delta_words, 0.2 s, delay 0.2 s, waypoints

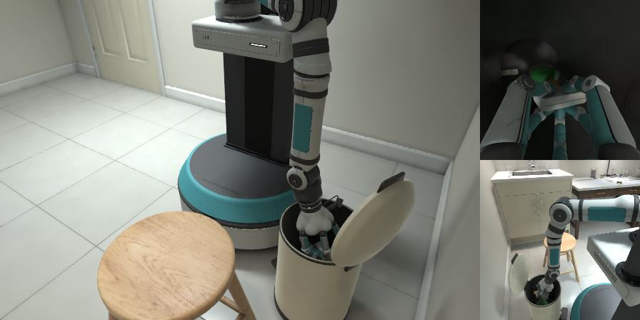R 227 737 609, 27 93 -26, -41 -13 -90, 21, tips 0 -27 145, 24 -11 144, 3 17 140, -7 10 138, -18 2 141. Camera 1002, -1 56 83, 100 2 0

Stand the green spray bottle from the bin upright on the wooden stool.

R up 10 ccw 1 close 15t500525486i473517480m508481494r507489491l517481494
